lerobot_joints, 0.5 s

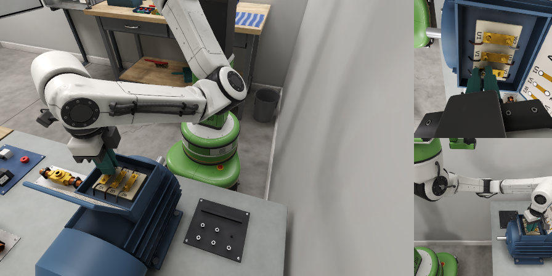R joints -65 52 72 109 -56 -116 -143, 737 75 260, -1 0 -100, 92 39 -1, 10. Torso joints 561. Base. Camera 928 402 664, -64 -27 -71, -39 92 0
{"j1.pos": -65.0, "j2.pos": 51.8, "j3.pos": 72.1, "j4.pos": 108.8, "j5.pos": -56.2, "j6.pos": -115.5, "j7.pos": -142.9, "grip.pos": 10, "t1.pos": 561.1, "forward.pos": 0.0, "left.pos": 0.0, "turn_left.pos": 0.0}

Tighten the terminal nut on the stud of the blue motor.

{"j1.pos": -66.6, "j2.pos": 65.5, "j3.pos": 85.1, "j4.pos": 107.7, "j5.pos": -67.8, "j6.pos": -101.6, "j7.pos": -122.4, "grip.pos": 0, "t1.pos": 562.3, "forward.pos": 0.0, "left.pos": 0.1, "turn_left.pos": 0.0}
